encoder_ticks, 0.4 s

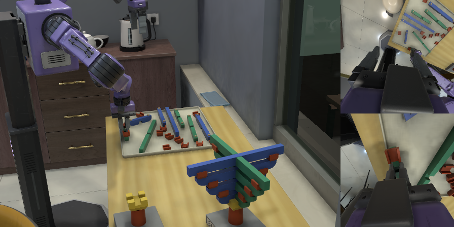R joints 44 74 87 135 -111 -81 13, 266 -240 30, 0 0 -100, 98 -18 0, 14. L joints 131 7 71 90 102 97 -138, 421 -54 402, 0 0 -100, 0 -100 0, 94. Torso joints 805. Base. Camera -189 -1789 772, 36 85 -39, 91 -41 -4
2551,2894,3039,3586,780,1131,2200,14,3544,2132,2854,3069,3212,3149,482,94,805,0,0,2048

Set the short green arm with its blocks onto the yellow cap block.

2603,2992,3065,3622,870,1137,2113,0,3544,2132,2855,3069,3212,3149,482,94,805,0,0,2048
